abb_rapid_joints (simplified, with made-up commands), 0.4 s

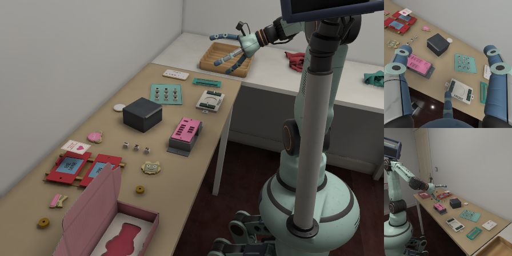R joints 59 -19 129 72 74 -10, 339 -132 1145, 78 33 -53, 30 -94 -15, 142, tips 0 -82 147, 71 41 147, -71 41 147. Torso joints 178. Base. Camera -72 890 1595, 36 -73 -58, -87 -48 7
MoveAbsJ [58.7,-19.0,128.6,71.6,73.7,-9.6], v10, fine, tool0;
g_MoveTo 142.1;
Set_thumb [0.0,-81.8,146.7];
Set_index [70.7,40.8,146.8];
Set_middle [-70.7,40.7,146.8];
Set_torso [177.5];
Set_base [0.0,0.0,0.0];

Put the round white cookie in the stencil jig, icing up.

MoveAbsJ [58.1,-19.2,128.7,71.6,73.2,-9.3], v20, fine, tool0;
Set_base [4.1,5.1,0.7];
